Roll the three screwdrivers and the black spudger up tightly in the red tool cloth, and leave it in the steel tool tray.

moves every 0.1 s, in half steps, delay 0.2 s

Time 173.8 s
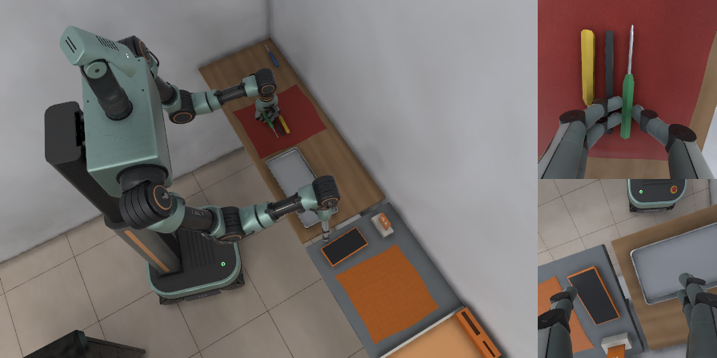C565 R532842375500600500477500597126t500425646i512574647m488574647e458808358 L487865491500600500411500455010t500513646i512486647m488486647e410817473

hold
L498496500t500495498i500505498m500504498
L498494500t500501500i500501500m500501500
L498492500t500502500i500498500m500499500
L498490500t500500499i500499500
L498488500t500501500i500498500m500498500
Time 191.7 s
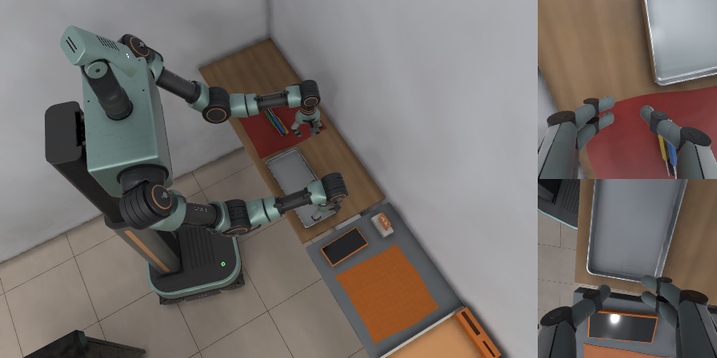C565 R538850385497600506577498564038t500470646i512525647m488525647e462804362 L526855466500600497403500478033t500526645i512476646m488475646e446796460

R501506520500536502500t500500501i500504501m500504501 L503500488502500498500
R502504522502536502500i500504501m500504501
R502504524502532500500 L496498500
R502506526500528500500t500498501
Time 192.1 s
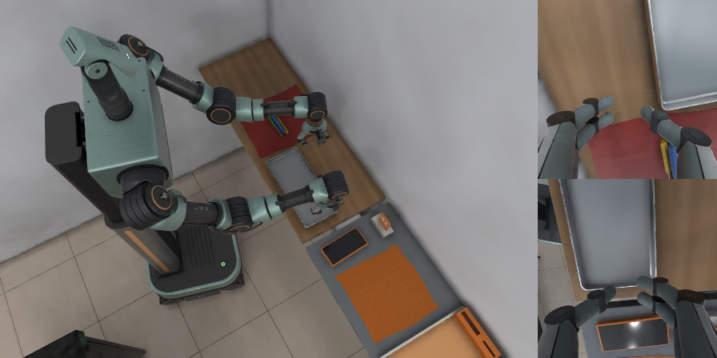C565 R539851388497600507591500541025t500478644i512520645m488520645e464803364 L530856458500600500402500478034t500526645i512475646m488475646e450792456

R503508540496516498500
R504510558492506499500
R503512572490500497500
R502510576492500497500
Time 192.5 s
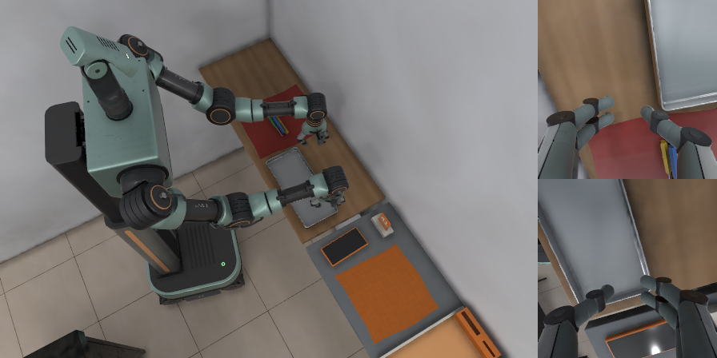C565 R540853395498600507597500522033t500474645i512524646m488524646e464801368 L530856458501600500403501478034t500526645i512475646m488475646e450792456

R500506560494500498500
R499502538496500498500
R497500518
hold
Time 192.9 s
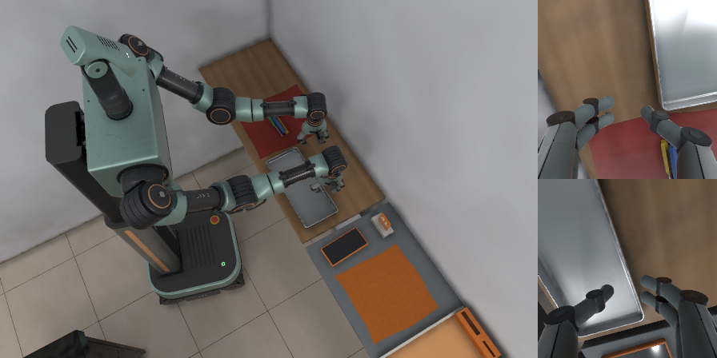C565 R541856409499600501598501522034t500474646i512524646m488524646e467794378 L530856459501600500403501478034t500526645i512475646m488475646e450792456

hold
hold
hold
hold
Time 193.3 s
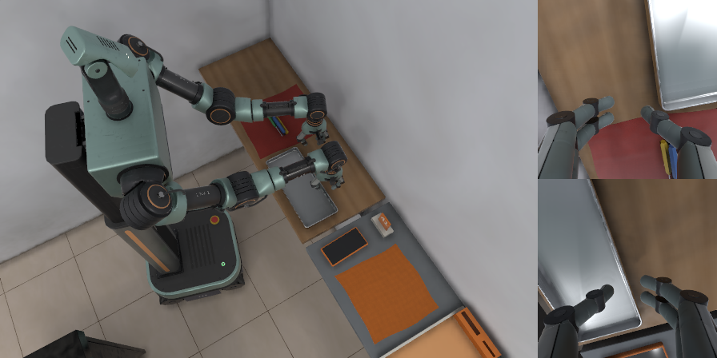C565 R541856412500600500598500522034t500474646i512524646m488524646e467793380 L530856458501600500403501478034t500526645i512475646m488475646e450792456

R496496498
hold
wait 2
B497502502
B488506509
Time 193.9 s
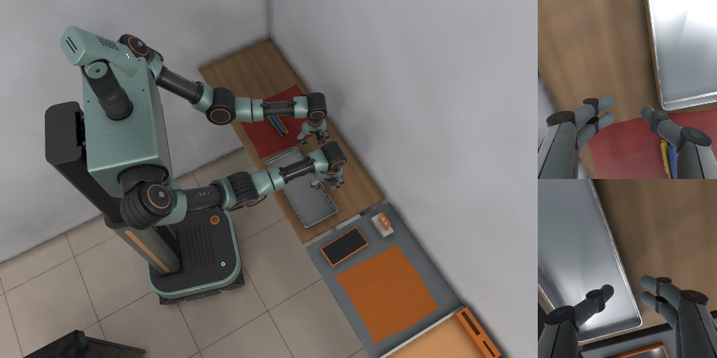C565 R541856411500600500598500522034t500474646i512524646m488524646e467793380 L530856458501600500403501478034t500526645i512475646m488475646e450792456

B476513518
B463519526
B454524532
B447527538
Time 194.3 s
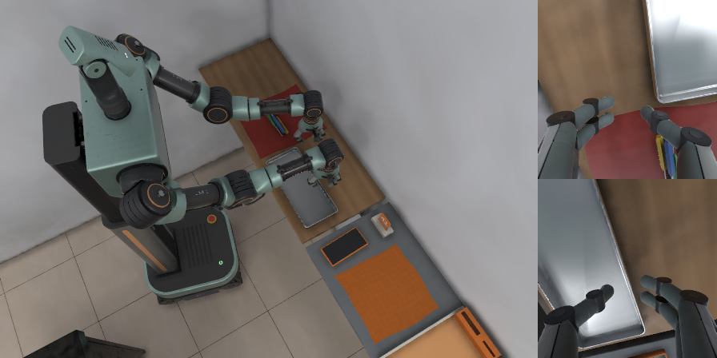C565 R537857416499600501597501525034t500474646i512524646m488524646e462793384 L525857463500600501403500475034t500526645i512475646m488475646e443792459

B445528540
B446526539
B452523534
B459520529
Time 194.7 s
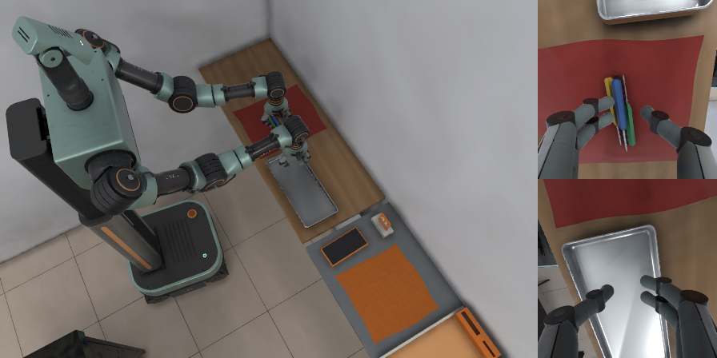C565 R508856439500600500594500535034t500474646i512524646m488524646e440793397 L492856483501600500406501465034t500526645i512475646m488475646e413792470

B470515522
B483509513
hold
hold
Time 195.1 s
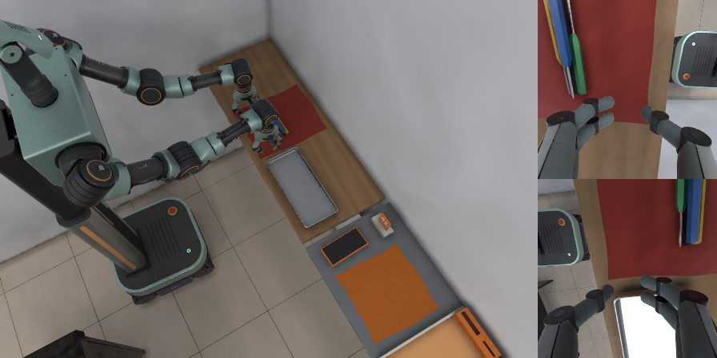C565 R486855453500600500590500543034t500474646i512524646m488524646e422793406 L465856496501600500410501457034t500526645i512475646m488475646e388792476

hold
hold
hold
hold
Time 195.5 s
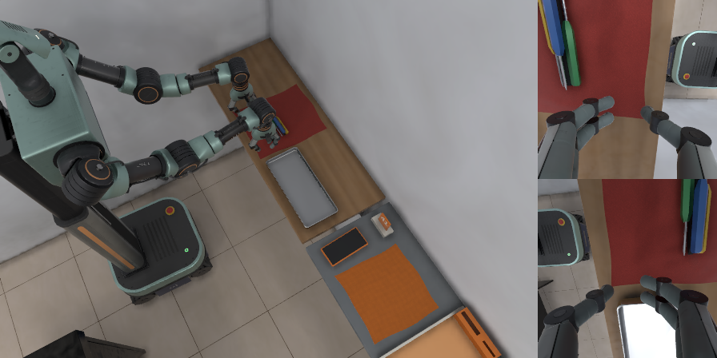C565 R485857454500600500590500543034t500474646i512524646m488524646e420792407 L465857498500600500410500456034t500526645i512475646m488475646e386791477

hold
hold
hold
hold
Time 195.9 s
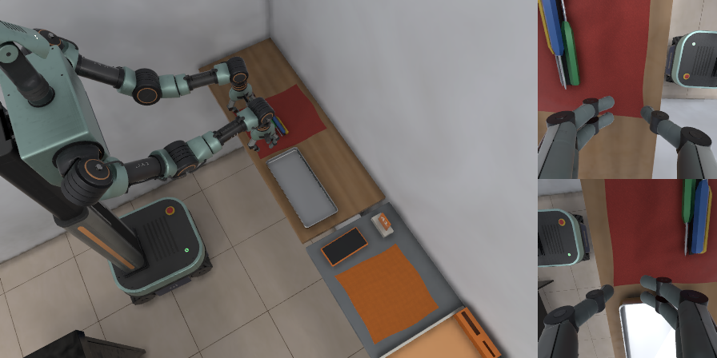C565 R484856454500600500590500543034t500474646i512524646m488524646e420793407 L463856497501600500410501456034t500526645i512475646m488475646e386792476

R496506504 L496506504
R495518510500498500500 L493516511500498500500
R495532516 L493530517
R497540516500498500500 L495538516
